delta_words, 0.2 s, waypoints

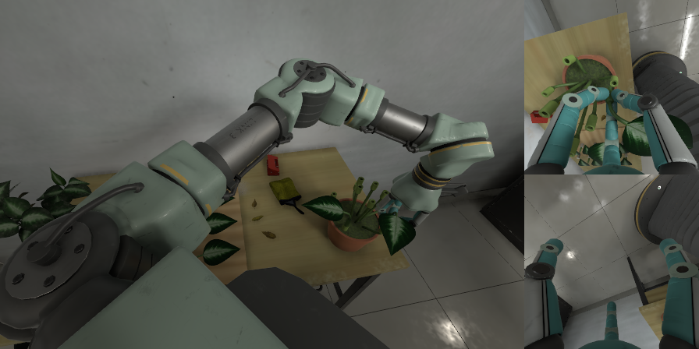R 474 498 -182, 0 100 0, -65 0 76, 142, tips 0 -82 147, 71 41 147, -71 41 147. L 324 476 307, -3 100 5, 47 6 -88, 6, tips 0 8 146, 11 -6 146, -10 -6 146. Base. Head 40 46. Camera 698, 0 72 69, 100 0 0

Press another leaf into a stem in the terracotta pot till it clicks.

R left 1 up 1 tipaway 0 L left 1 up 6 close 6t502486492i482511489m518510488 B500500500
